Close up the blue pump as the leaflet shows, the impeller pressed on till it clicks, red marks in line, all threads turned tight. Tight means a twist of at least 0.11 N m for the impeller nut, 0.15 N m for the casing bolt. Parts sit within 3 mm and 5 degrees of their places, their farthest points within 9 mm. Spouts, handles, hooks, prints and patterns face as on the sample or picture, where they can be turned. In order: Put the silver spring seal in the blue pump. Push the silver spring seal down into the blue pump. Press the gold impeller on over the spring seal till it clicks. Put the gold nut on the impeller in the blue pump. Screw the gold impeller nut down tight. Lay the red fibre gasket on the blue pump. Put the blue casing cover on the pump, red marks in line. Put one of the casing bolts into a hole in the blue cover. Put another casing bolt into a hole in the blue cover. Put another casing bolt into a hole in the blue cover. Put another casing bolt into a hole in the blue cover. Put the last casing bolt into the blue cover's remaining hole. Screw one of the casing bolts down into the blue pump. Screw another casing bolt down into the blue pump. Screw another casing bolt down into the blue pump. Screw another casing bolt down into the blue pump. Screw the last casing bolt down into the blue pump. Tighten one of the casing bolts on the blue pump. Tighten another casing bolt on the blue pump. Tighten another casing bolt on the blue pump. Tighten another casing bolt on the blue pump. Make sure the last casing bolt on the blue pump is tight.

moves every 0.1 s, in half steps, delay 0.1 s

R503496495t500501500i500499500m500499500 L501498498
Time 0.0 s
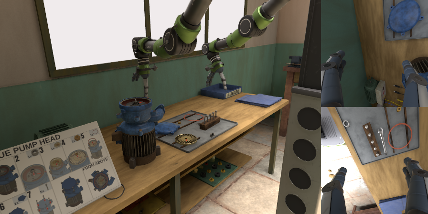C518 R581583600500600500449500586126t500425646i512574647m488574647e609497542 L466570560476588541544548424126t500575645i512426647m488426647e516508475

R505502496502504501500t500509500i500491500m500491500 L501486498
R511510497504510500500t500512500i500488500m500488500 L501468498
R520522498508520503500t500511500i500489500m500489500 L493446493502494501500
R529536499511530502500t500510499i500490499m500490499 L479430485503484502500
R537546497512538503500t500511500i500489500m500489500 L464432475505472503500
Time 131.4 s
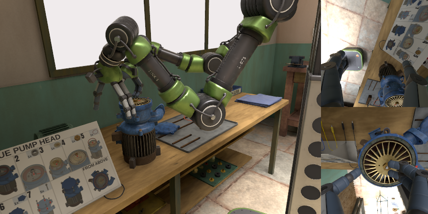C518 R459567498494600497565506576049t500467632i512532634m488532634e556536522 L457555417500600500416500554126t500575645i512426647m488426647e531561422

R507498504508482495500t500510498i500491498m500491498
R507498504509482494500t500506499i500494499m500494499
R507498504509482494500t500505500i500495500m500495500
R507496504509482494500t500501500i500499500m500499500
R507496504508484495500t500504498i500498499m500498499
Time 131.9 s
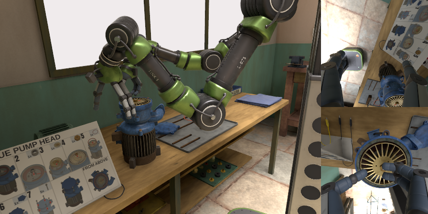C518 R460567499499600503554498584027t500478629i512522631m488522631e554533521 L457555417500600500416500554126t500575645i512426647m488426647e531561422

R508498505508484495500t500501500i500499500m500499500
R508498505506484494500t500503499i500498499m500498499
R508498505506484494500t500500501i500499500m500499500
R507498504506486494500t500502499i500498499m500498499
R508498505505488496500t500500501i500500501m500500501
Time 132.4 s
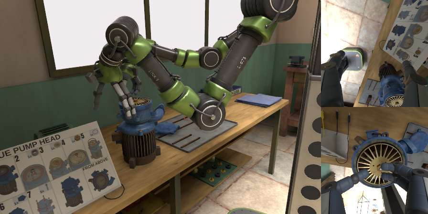C518 R461567500502600508544492589023t500480629i512520630m488520630e552529521 L457555417500600500416500554126t500575645i512426647m488426647e531561422

R508498505505490496500t500499501i500499501m500499501
R508498505504490498500
R507498507502492497500
R509498508
R511498509501498498500
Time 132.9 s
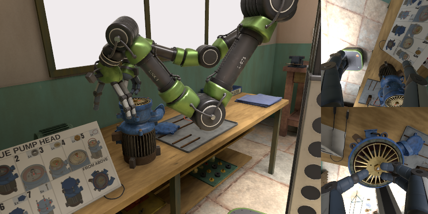C518 R462567501504599511537489592023t500479630i512520631m488519631e551528521 L457555417500600500416500554126t500575645i512426647m488426647e531561422

R513498510
R513498510
hold
hold
hold
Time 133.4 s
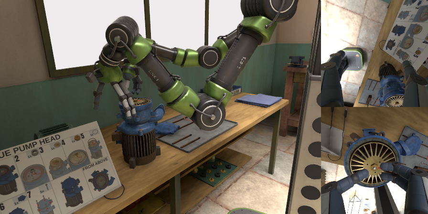C518 R463567502504599511537488592023t500479630i512519631m488519631e552529521 L457555417500600500416500554126t500575645i512426647m488426647e531561422

hold
R504508500
R504518500
R504526500
R503528502
R503526502
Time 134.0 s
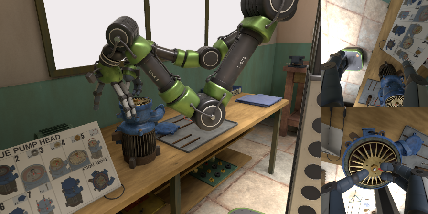C518 R463570502504599511537488592023t500479630i512519631m488519631e552530521 L457555417500600500416500554126t500575645i512426647m488426647e531561422

R503520502
hold
R503504499
hold
hold
Rt500504500i500496500m500496500
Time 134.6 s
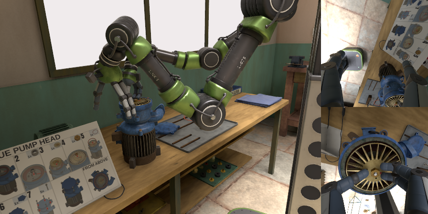C518 R463573502504599511537488592023t500480629i512519631m488519631e553531522 L457555417500600500416500554126t500575645i512426647m488426647e531561422

Rt500505500i500495500m500495500
Ri500495500m500495500
Rt500505500i500495500m500500499
Rt500505500i500495499m500500499
Rt500502500i500495499
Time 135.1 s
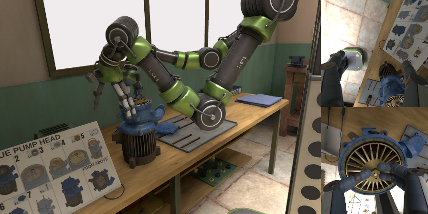C518 R463574502504599511537488592012t500486630i512513631m488517631e553531521 L457555417500600500416500554126t500575645i512426647m488426647e531561422

Rt500499500i500495500
Ri500495500
Ri500495500
Rt500501500i500500499
Rt500509495i500496497m500494497
Rt500516489i500491493m500488494
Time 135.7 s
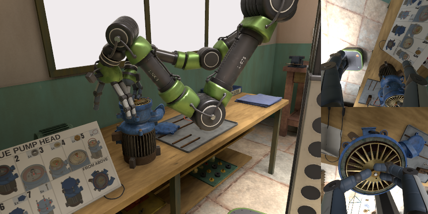C518 R463574502504599511537488592009t500486629i512507630m488517630e553531521 L457555417500600500416500554126t500575645i512426647m488426647e531561422

Rt500519485i500487492m500484492
Rt500514490i500492495m500486493
R505498503t500512493i500495498m500483492
Rt500513493i500495498m500483491
Rt500513492m500482490
Rt500514491i500494496m500481489
R505498503t500515491i500494496
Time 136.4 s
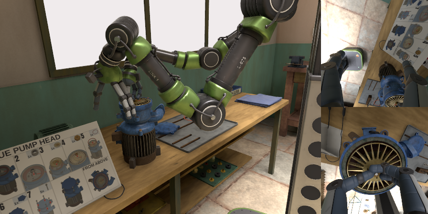C518 R463573502504599511537488592000t500491627i512498626m488517631e553531521 L457555417500600500416500554126t500575645i512426647m488426647e531561422

Rt500515490i500494496m500480488
hold
Rm500479487
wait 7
Rt500515491i500494495m500479486
hold
hold
R505500503500506500500
R505500503500514500500
R505500503500520500500
R505498503500522500500
R505498503500524500500
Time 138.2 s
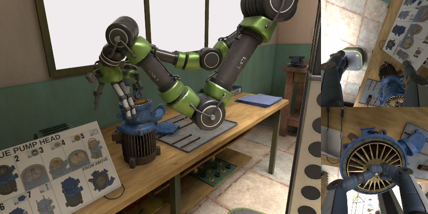C518 R463573502505599511545488589000t500491627i512498626m488517631e553532521 L457555417500600500416500554126t500575645i512426647m488426647e531561422

R505498503500524500500t500514492m500478485
R505500503500520500500
R505500503500514500500
R505500503500510500500
R505500503500508500500
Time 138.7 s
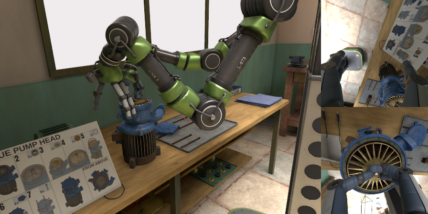C518 R463573502507599510555488583000t500491627i512498626m488517631e554533521 L457555417500600500416500554126t500575645i512426647m488426647e531561422

R505500503500508500500
R505500503500508500500
R505500503500510500500
R505500503502510501500t500514492i500493495m500478484
R505500503502510501500
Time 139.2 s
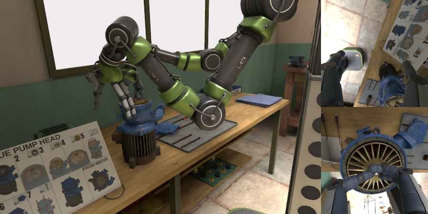C518 R463573502507599509559488580000t500491627i512498626m488517631e554533521 L457555417500600500416500554126t500575645i512426647m488426647e531561422

R505500503500508500500
R505500503500508500500
R503498502500500500500
hold
Rt500514493m500477483
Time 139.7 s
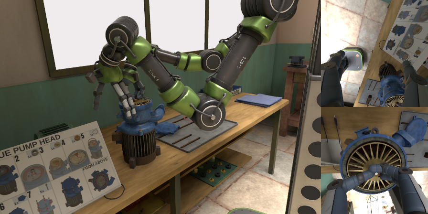C518 R463573502507599509561488578000t500491628i512497626m488517631e555534521 L457555417500600500416500554126t500575645i512426647m488426647e531561422

hold
hold
R503498502500504500500
R503498502500506500500
R503498502500506500500
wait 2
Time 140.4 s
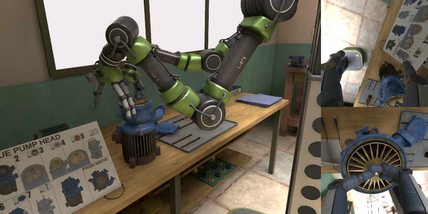C518 R463573502507599509563488577000t500491628i512498627m488517631e555534521 L457555417500600500416500554126t500575645i512426647m488426647e531561422

hold
R503500502500496500500t500507497i500496497m500487492
R503500502500492500500t500499500i500499500m500499500
R503500502500492500500t500498500i500502500m500502500
Rt500497500i500503500m500503500
Rt500495500i500507500m500506500
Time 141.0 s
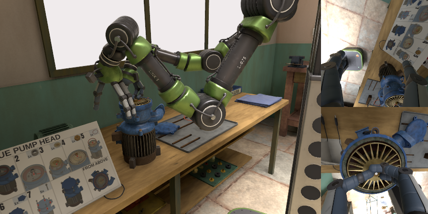C518 R463573502507599509561488579001t500490628i512499627m488517631e554534521 L457555417500600500416500554126t500575645i512426647m488426647e531561422

R503498499t500487501i500516501m500510499
Rt500486502i500519503m500506500
R504494500t500491502i500516503m500501500
R504488500t500498501m500496500
R504482500t500501500
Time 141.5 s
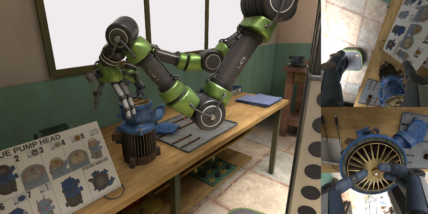C518 R463573502507599509560488579028t500476630i512518630m488525631e554534521 L457555417500600500416500554126t500575645i512426647m488426647e531561422

R503472499
R503466499
R504472500
hold
hold
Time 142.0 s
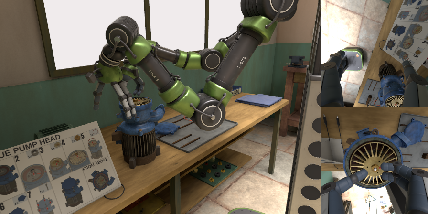C518 R463568502507599509560488579026t500477629i512520630m488521631e554532521 L457555417500600500416500554126t500575645i512426647m488426647e531561422

R503496502
hold
hold
R508488510t500492500i500509500m500508500
R517480522t500483508i500518508m500517508
R538480549502506501500t500477516i500520515m500519515
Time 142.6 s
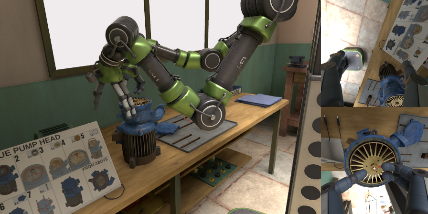C518 R464566504507599509560488579040t500471631i512527632m488528633e554533522 L457555417500600500416500554126t500575645i512426647m488426647e531561422

R557488578501510503500t500475514i500522513m500522513
R574496600501516503500t500473508i500526508m500526508
R583498613499518502500t500473502i500529503m500529503
R585502617499520502500t500480501i500524502m500524501
R584504618499522502500t500488500i500514500m500515499
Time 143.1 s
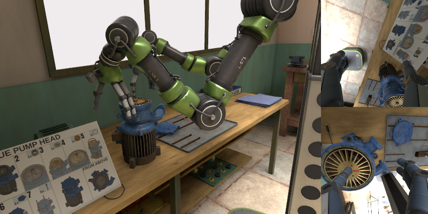C518 R477565523506599508568490573121t500431646i512568647m488568647e564546530 L458555417500600500416500554126t500575645i512426647m488426647e531561422

R584512618499524502500t500494500i500506500m500506500
R583518616499526502500m500502500
R583528616499528502500t500499500
R581536612501528503500
R579546611501530503500
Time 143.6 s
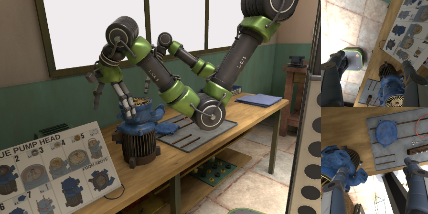C518 R494569547505600506580492559126t500425646i512574647m488574647e578557540 L457555417500600500416500554126t500575645i512426647m488426647e531561422

R579554608501530503500
R577560607498532503500
R576564604498532503500
R575564603498532503500
R575566603499530502500
